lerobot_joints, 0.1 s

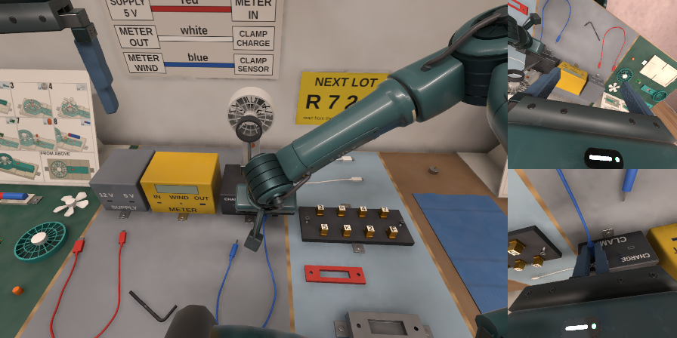R joints 106 24 -128 116 -116 64 -65, 447 -116 49, 40 -11 -91, 25 97 0, 11. L joints 137 36 -105 99 -51 98 -119, 390 144 370, 0 0 -100, 0 100 0, 110. Torso joints 362. Base. Camera 110 -18 496, 72 -16 -67, -21 -98 0
{"right_j1.pos": 106.1, "right_j2.pos": 24.2, "right_j3.pos": -127.6, "right_j4.pos": 116.3, "right_j5.pos": -116.3, "right_j6.pos": 64.2, "right_j7.pos": -64.8, "right_grip.pos": 10, "left_j1.pos": 136.6, "left_j2.pos": 35.9, "left_j3.pos": -104.9, "left_j4.pos": 99.1, "left_j5.pos": -51.3, "left_j6.pos": 98.0, "left_j7.pos": -119.0, "left_grip.pos": 100, "t1.pos": 361.7, "forward.pos": 0.0, "left.pos": 0.0, "turn_left.pos": 0.0}

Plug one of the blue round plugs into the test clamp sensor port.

{"right_j1.pos": 105.9, "right_j2.pos": 24.3, "right_j3.pos": -127.6, "right_j4.pos": 114.7, "right_j5.pos": -116.2, "right_j6.pos": 63.6, "right_j7.pos": -66.1, "right_grip.pos": 0, "left_j1.pos": 136.5, "left_j2.pos": 35.8, "left_j3.pos": -104.9, "left_j4.pos": 98.9, "left_j5.pos": -51.4, "left_j6.pos": 98.0, "left_j7.pos": -119.1, "left_grip.pos": 100, "t1.pos": 361.7, "forward.pos": -0.1, "left.pos": 0.1, "turn_left.pos": 0.0}
